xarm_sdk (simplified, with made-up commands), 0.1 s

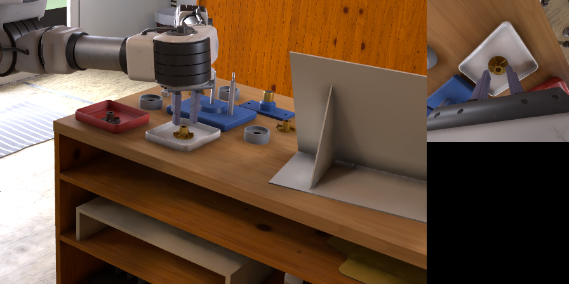R 624 33 49, 0 0 -100, -100 -2 0, 32. Base. Camera -37 -1320 608, 44 81 -38, 89 -45 7
arm.set_servo_cartesian([623.9, 33.4, 48.6, 179.7, 0.0, -88.9])
arm.set_gripper_position(249)
base.move(0.0, 0.0, 0.0)

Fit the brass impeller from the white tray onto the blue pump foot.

arm.set_servo_cartesian([623.5, 33.5, 32.8, 179.4, 0.1, -90.1])
base.move(0.0, -0.3, 0.0)
